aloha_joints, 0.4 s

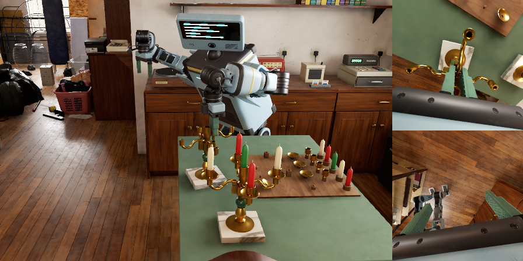R joints 158 83 -91 127 -63 115 -130, 320 -388 234, 0 0 -100, 0 -100 0, 110. L joints -29 123 69 73 103 -104 -7, 541 475 204, -6 3 -100, 37 93 0, 12. Torso joints 366. Base. Camera 1362 1376 702, -58 -72 -38, -78 63 1
[-0.515, 2.149, 1.212, 1.273, 1.802, -1.808, -0.130, 0.11, 2.755, 1.457, -1.591, 2.221, -1.093, 2.015, -2.267, 1.00, 0.366, 0.000, 0.000, 0.000]

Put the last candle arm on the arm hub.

[-0.519, 2.143, 1.210, 1.284, 1.802, -1.801, -0.127, 0.00, 2.755, 1.457, -1.592, 2.221, -1.094, 2.014, -2.267, 1.00, 0.366, 0.000, 0.000, 0.000]
